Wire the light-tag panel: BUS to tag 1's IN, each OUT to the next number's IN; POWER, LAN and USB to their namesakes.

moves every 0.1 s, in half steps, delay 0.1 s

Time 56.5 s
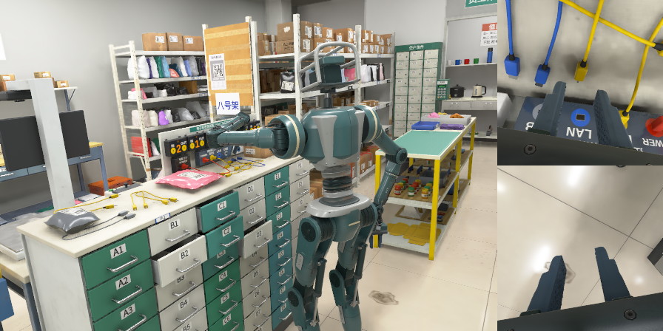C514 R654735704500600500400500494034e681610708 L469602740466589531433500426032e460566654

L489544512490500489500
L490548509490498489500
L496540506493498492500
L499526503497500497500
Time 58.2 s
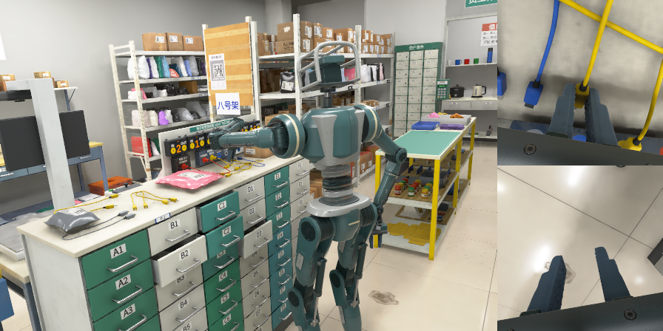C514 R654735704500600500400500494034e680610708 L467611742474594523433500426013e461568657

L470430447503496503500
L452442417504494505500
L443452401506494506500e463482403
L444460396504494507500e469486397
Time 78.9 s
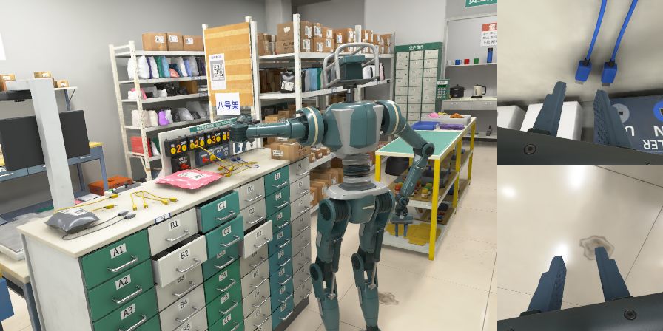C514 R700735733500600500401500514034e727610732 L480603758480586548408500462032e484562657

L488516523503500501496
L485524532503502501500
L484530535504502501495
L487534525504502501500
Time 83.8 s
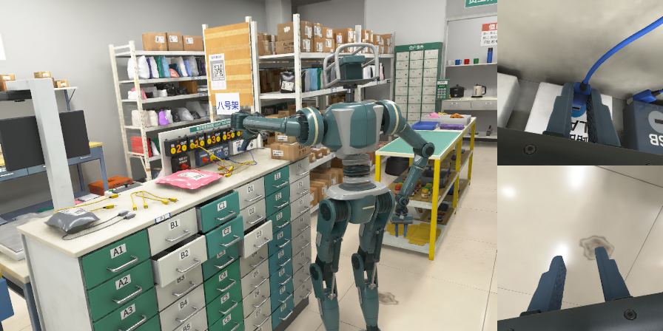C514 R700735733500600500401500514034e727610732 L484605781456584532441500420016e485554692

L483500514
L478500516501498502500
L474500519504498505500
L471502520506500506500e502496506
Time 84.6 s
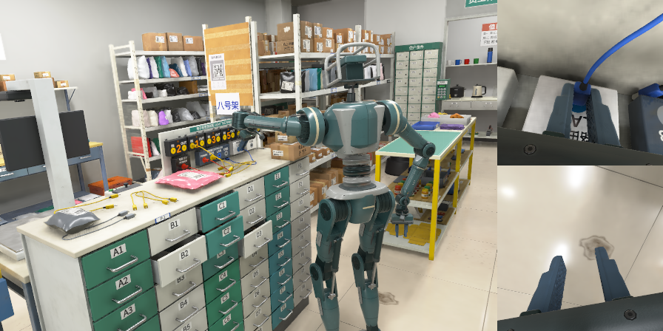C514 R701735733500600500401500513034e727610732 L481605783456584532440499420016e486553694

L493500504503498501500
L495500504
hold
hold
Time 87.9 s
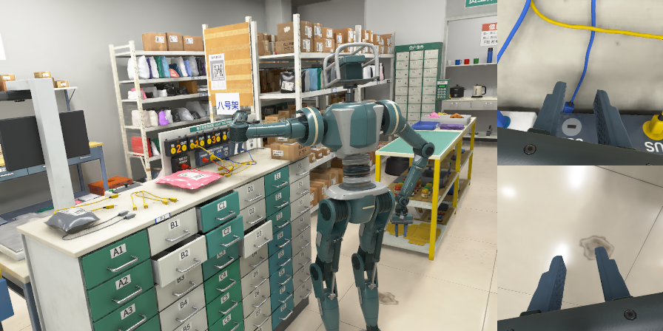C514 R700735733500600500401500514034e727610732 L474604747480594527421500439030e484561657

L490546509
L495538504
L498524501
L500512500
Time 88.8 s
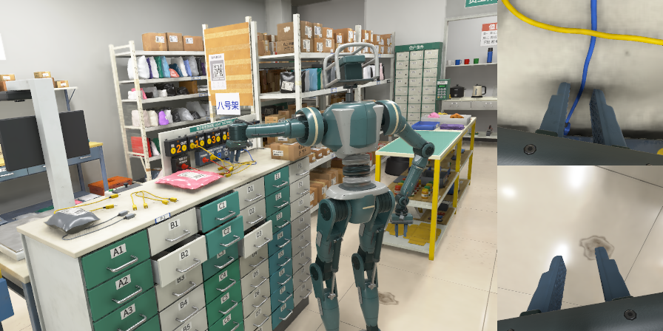C514 R700735733500600500401500514034e727610732 L471615749479594527421500439024e484562659

hold
hold
hold
hold
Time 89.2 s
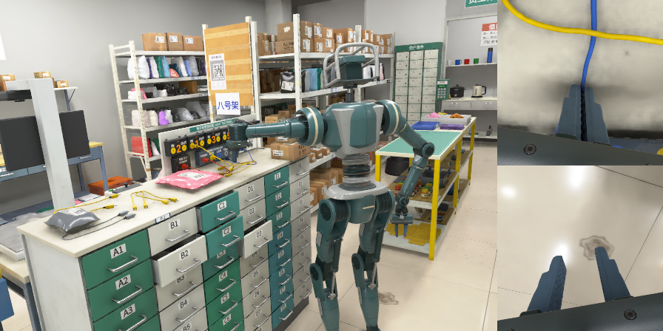C514 R700735733500600500401500514034e727610732 L471615749479594527421500439002e484562659

hold
L511500490
L524500478
L530498469501496502500
L531498465500490500500
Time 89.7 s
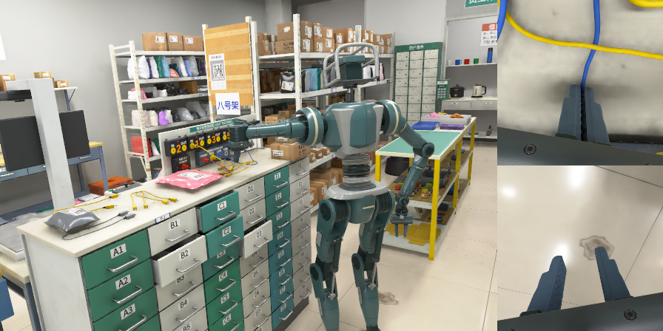C514 R700735733500600500401500514034e726610732 L475615746479594527421500439002e484562656

L531498465500480500500
L529498467498474501500
L525500473498478501500
L520500479500486500518
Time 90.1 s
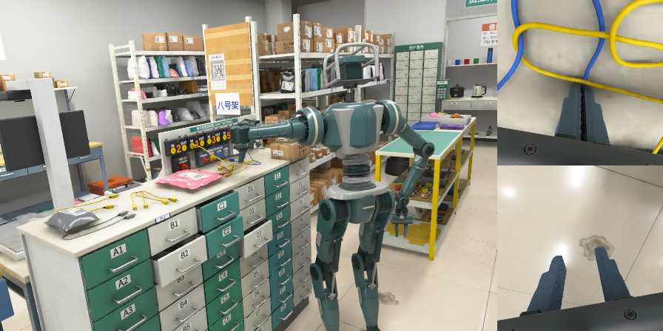C514 R700735733500600500401500514034e727610732 L482614738475594523431500427002e486564651

L511500488
L503500497499498498500
L500500500
L500500500500500500500
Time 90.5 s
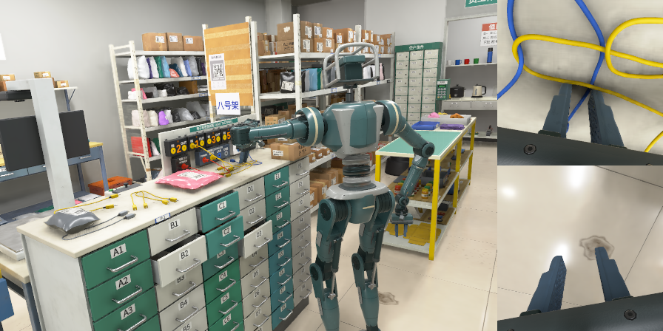C514 R700735733500600500401500514034e727610732 L484614736474594522435500424020e486564649

hold
L500500500
hold
hold
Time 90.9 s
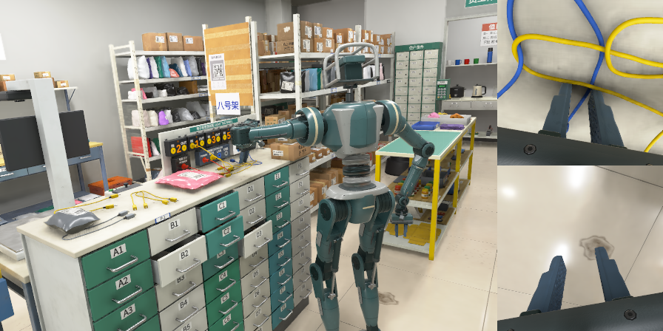C514 R700735733500600500401500514034e727610732 L483614736474594522435500424020e486564649

L494488508501502502500
L485476518503504503503
L475462527506510506500
L469454533509514510509
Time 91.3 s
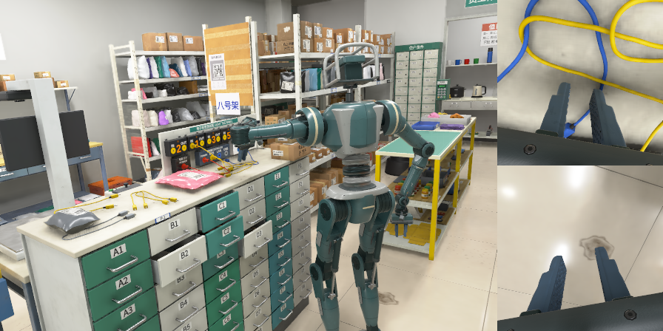C514 R700735733500600500401500514034e727610732 L481611739473593524433500426023e486564651

L468452538512516511500
L468458538509514510500
L475480527506508506500
L486502515
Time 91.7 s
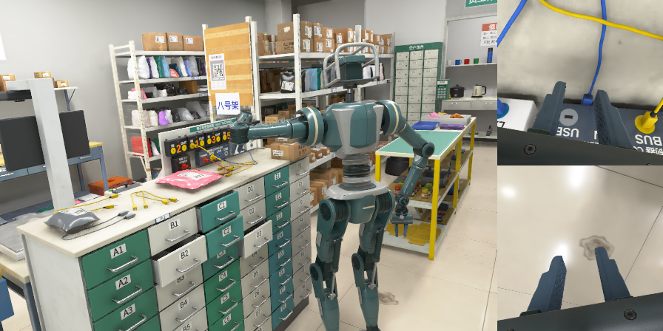C514 R700735733500600500401500514034e726610732 L474601746469589534425500433032e485562653

L494508506
hold
hold
hold
L487510504503498501497
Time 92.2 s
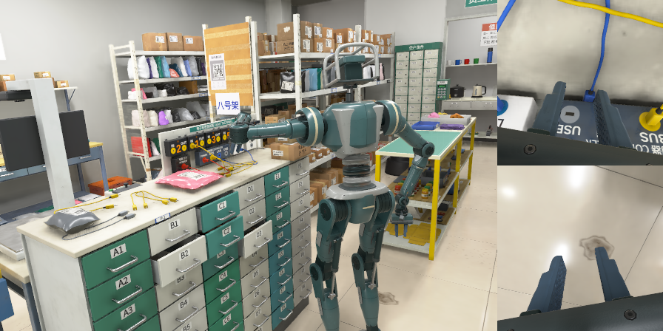C514 R700735733500600500401500514034e726610732 L473602748469589535425500434032e485562654

L471522509503496503500
L464530514506492504500
L461532515506490506497
L459532515506490506500
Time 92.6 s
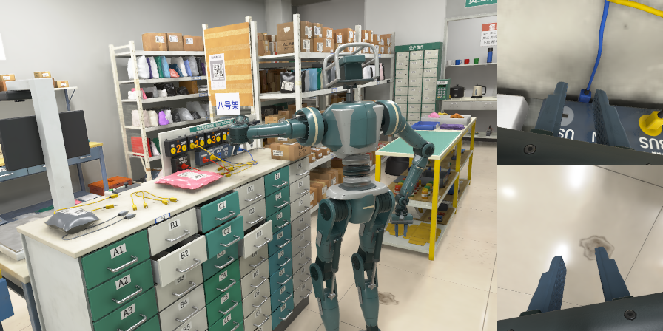C514 R700735733500600500401500514034e727610732 L468606750466587536428500431029e485562655

L461532517506490506500
L469526521
L477518520503498501500
L483510518
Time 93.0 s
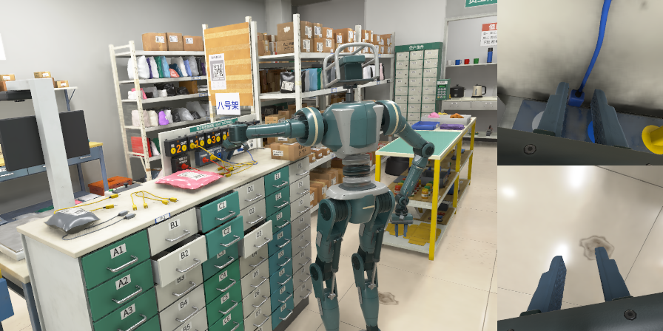C514 R700735733500600500401500514034e727610732 L459613753460584537432500427026e484563658

L488504514
L494500508
L494498506
hold
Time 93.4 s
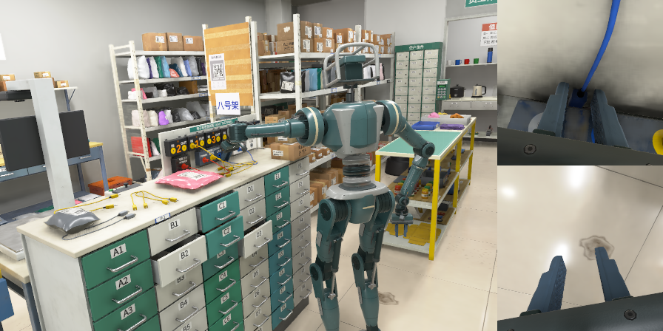C514 R700735733500600500401500513034e727610732 L457615756460584536433500426026e484562661

L494498506501500502474
hold
hold
hold
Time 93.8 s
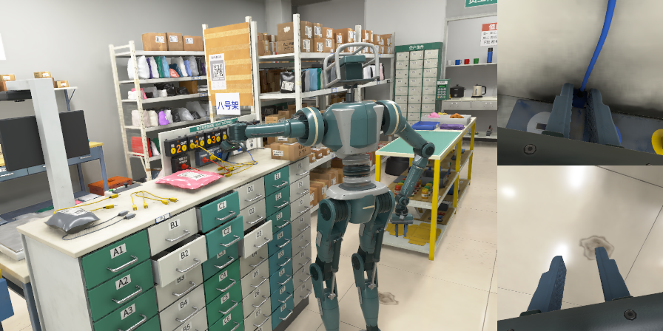C514 R700735733500600500401500514034e727610732 L457615756460584536433500426016e483562661

hold
hold
L507498496503502501500
L520496483
L533498471
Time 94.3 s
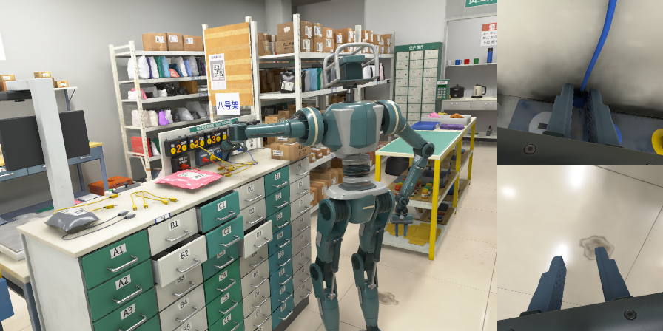C514 R700735733500600500401500514034e727610732 L458614755460584537432500426016e484563660

L535496466
L531488467
L524480471
L518474477
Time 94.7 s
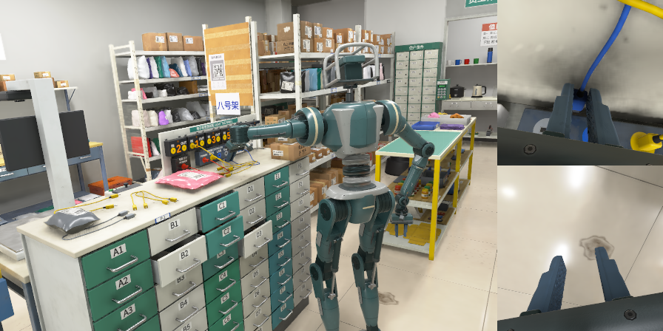C514 R700735733500600500401500514034e727610732 L465612748460584537432500426016e485563653

L512474484
L503484491
hold
L500500500
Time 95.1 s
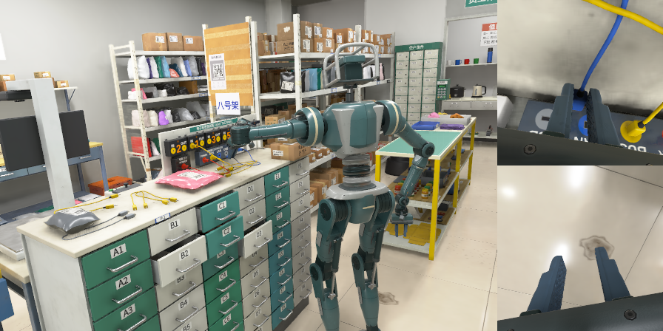C514 R700735733500600500401500514034e727610732 L467608745460584537432500426016e486564649

hold
L500500500
L498500494500494500500
L498500486500488500500
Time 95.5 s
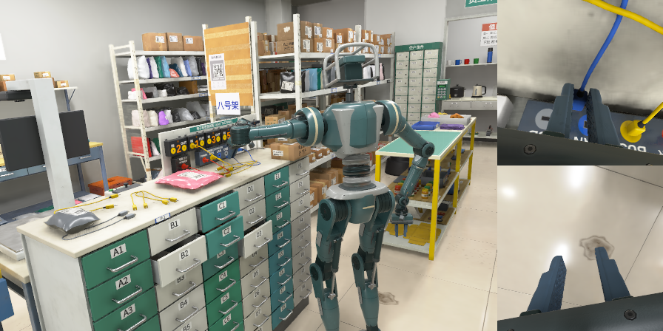C514 R700735733500600500401500514034e727610732 L467608745460584537433500426016e486564649

L497500484497488499500
L498500486497490499500
L499500492
L501500496500498500500
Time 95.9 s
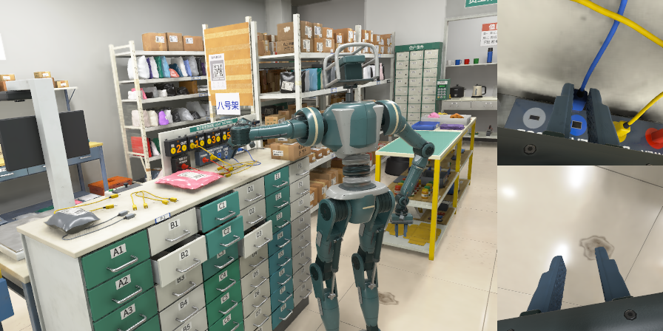C514 R700735733500600500401500514034e727610732 L467608742457584532439500421016e487564649

hold
hold
L490496503
L483490505
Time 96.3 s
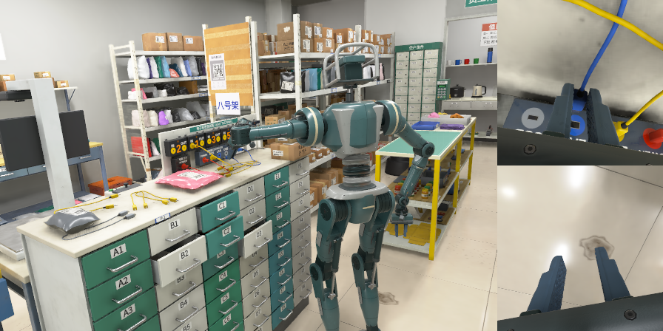C514 R700735733500600500401500514034e727610732 L466608741457584532440500420016e487564648

L479488507
L477490507
L480494511
L485498511
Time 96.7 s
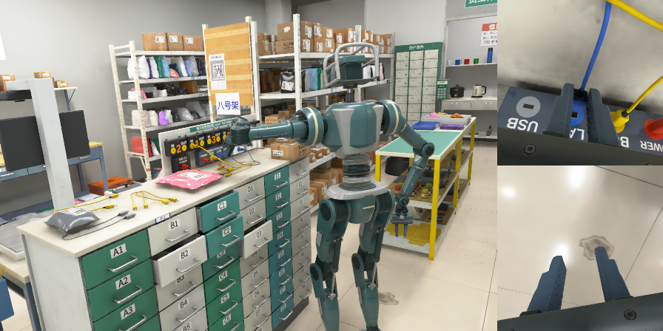C514 R700735733500600500401500514034e726610732 L462606743457584532440500420016e486563649

L486500509
L488500508
L487500511
L483498514
